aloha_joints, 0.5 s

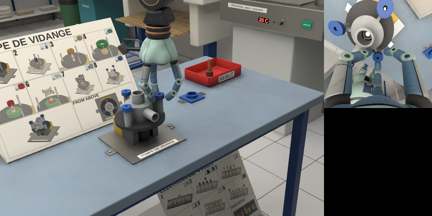R joints -25 26 97 -2 47 107, 455 231 124, 1 5 -100, 15 -99 -5, 32, tips 0 -24 147, 21 12 147, -21 12 146. Torso joints 274. Base. Camera -247 751 514, 72 -54 -44, -62 -78 -5
[-0.444, 0.457, 1.697, -0.028, 0.828, 1.876, 0.23, 0.000, -0.024, 0.147, 0.021, 0.012, 0.147, -0.021, 0.012, 0.146, 0.274, 0.000, 0.000, 0.000]

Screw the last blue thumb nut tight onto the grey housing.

[-0.448, 0.398, 1.668, -0.027, 0.917, 1.877, 0.35, 0.000, -0.033, 0.147, 0.029, 0.017, 0.147, -0.028, 0.017, 0.146, 0.274, 0.000, 0.000, 0.000]
